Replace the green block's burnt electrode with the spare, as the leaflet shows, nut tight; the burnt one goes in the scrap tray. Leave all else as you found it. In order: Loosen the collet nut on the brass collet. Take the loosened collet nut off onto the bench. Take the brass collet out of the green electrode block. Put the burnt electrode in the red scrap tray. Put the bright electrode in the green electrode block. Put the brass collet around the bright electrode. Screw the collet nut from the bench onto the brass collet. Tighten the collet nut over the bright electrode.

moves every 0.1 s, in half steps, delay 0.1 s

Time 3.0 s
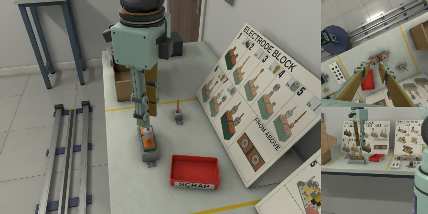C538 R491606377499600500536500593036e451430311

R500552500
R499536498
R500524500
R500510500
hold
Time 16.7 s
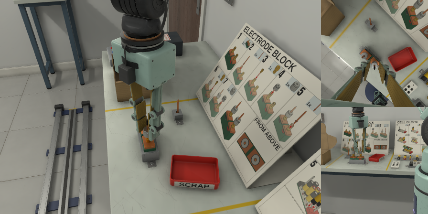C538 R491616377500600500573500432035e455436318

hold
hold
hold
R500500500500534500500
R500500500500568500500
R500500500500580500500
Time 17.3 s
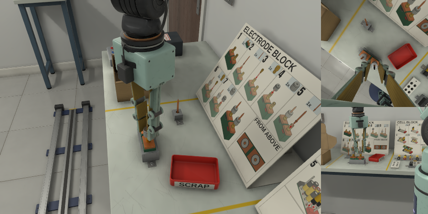C538 R491616377500600500560500420032e455436318

R500500500500582500500
R500500500500582500500
R500500500500582500500
R500500500500580500500
R500500500498580501500
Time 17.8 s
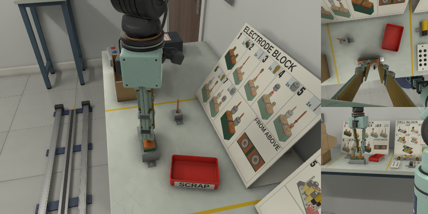C538 R491616377500600500488500401032e455436317

R500500500498580501500
R500500500500582500500
R500500500500582500500
R500500500500580500500
R501500502500580500500
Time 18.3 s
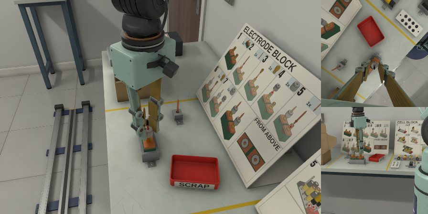C538 R491616377500600500423500437032e455436318

R500500500500580500500
R500500500500582500500
R500500500500582500500
R500500500500580500500
R500500500500580500500
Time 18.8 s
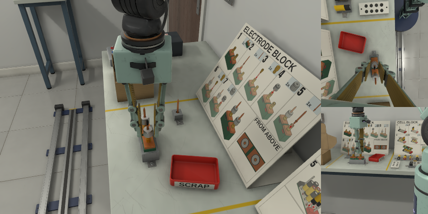C538 R491616377500600500401500515032e455436317

R500500500500580500500
R500500500500580500500
R500500500498582501500
R500500500498582501500
R500500500500580500500
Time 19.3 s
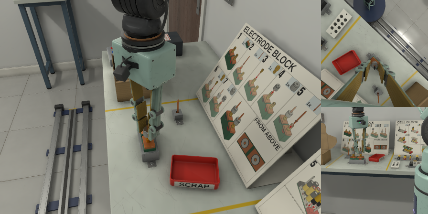C538 R491616377500600500433500574032e455436318

R500500500500580500500
R500500500500582500500
R500500500500582500500
R500500500500580500500
R500500500500580500500
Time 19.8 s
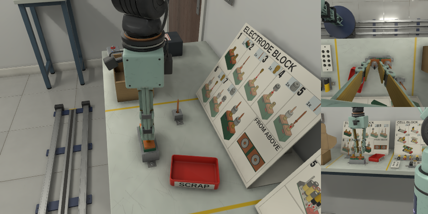C538 R491616377500600500503500600032e455436318

R500500500500582500500
R500500500500582500500
R500500500500580500500
R500500500500580500500
R500500500500580500500
